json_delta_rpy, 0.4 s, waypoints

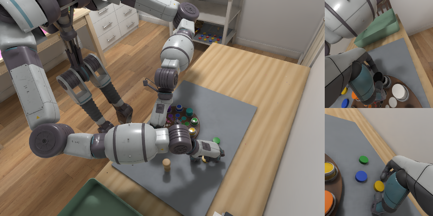R 810 -90 13, 0 0 -100, 82 57 0, 28, tips 24 25 133, 25 91 135, 9 54 93. L 572 -96 74, 0 1 -100, -35 94 1, 16, tips 25 -33 133, 26 -83 135, 9 -56 79. Base. Camera 930 -486 846, -42 50 -76, 82 56 -8

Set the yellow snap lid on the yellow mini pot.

{"right": {"position": {"x": 0.4, "y": 0.7, "z": 0.7}, "rotation": {"roll": -0.1, "pitch": -0.3, "yaw": 0.0}, "thumb": {"thumb_x": 0.2, "thumb_y": -0.5, "thumb_z": 0.8}, "middle": {"middle_x": 0.0, "middle_y": 0.0, "middle_z": 0.1}}, "left": {"position": {"x": -1.2, "y": -1.6, "z": -7.7}, "rotation": {"roll": -0.3, "pitch": -0.1, "yaw": 0.1}, "grip": 0.01, "thumb": {"thumb_x": 0.3, "thumb_y": -2.7, "thumb_z": -1.0}, "index": {"index_x": 0.9, "index_y": 3.2, "index_z": -1.3}, "middle": {"middle_x": 0.0, "middle_y": -0.1, "middle_z": 0.0}}, "base": {"forward": 0.0, "left": 0.2, "turn_left": 0.0}}
